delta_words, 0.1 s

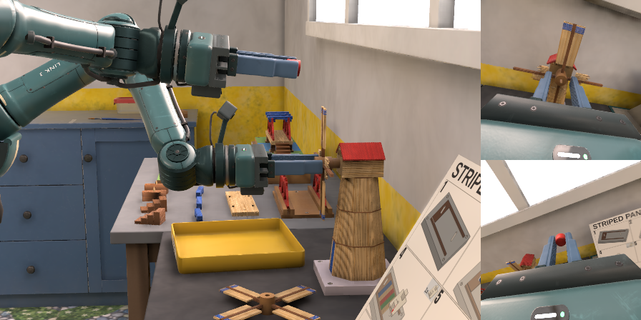R 56 61 911, 99 11 4, 2 11 -99, 19. L 111 227 1131, 100 0 3, 3 0 -100, 36. Camera 420, 0 19 98, 100 1 0

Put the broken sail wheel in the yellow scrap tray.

R right 0 close 19 L right 0 close 36
